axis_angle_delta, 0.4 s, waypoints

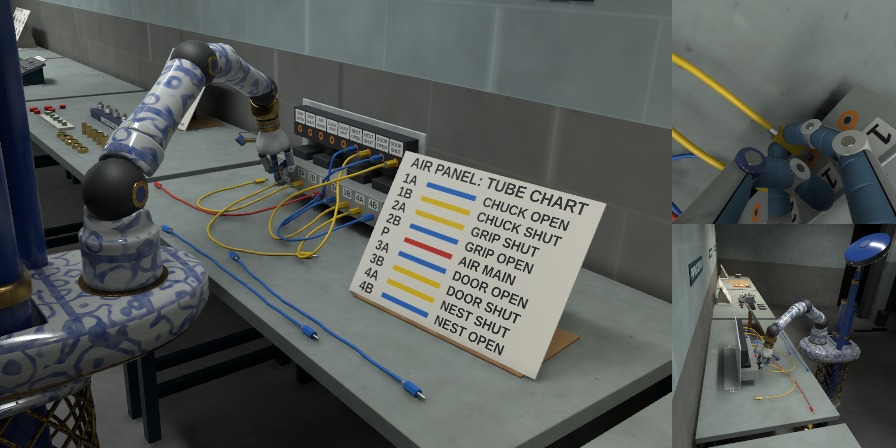R 608 337 70, 21 3 -98, 97 9 21, 17, tips 0 28 102, 9 3 143, -12 0 144. Base. Camera -311 -1139 609, 56 75 -36, 80 -60 2

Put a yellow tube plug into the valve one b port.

position: 0.4 0.0 0.0; rotation: 0.72 -0.62 -0.30 0.1; gripper: 1.5; thumb: 0.0 0.0 0.0; index: -1.8 -0.3 -1.1; middle: 2.0 -0.3 -1.1
base: 0.0 0.0 0.0
